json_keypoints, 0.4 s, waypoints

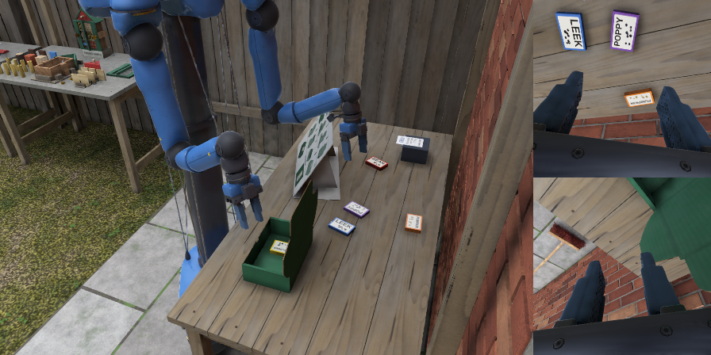R 538 -171 293, 35 0 -94, 0 100 0, 39. L 417 368 245, 25 -2 -97, -9 100 -4, 78. Base. Camera 1306 -637 1057, -68 46 -57, 59 81 -4
{"right": {"points": [497.0, -171.4, 405.2, 538.5, -200.7, 292.6, 538.3, -141.6, 292.6]}, "left": {"points": [387.9, 370.9, 361.4, 413.3, 417.1, 242.9, 421.7, 319.5, 247.3]}, "base": [0.0, 0.0, 0.000]}

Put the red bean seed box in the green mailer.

{"right": {"points": [496.7, -171.2, 405.4, 538.3, -200.7, 292.8, 538.1, -141.6, 292.8]}, "left": {"points": [370.1, 497.7, 312.5, 387.7, 551.5, 195.1, 394.1, 449.7, 193.7]}}
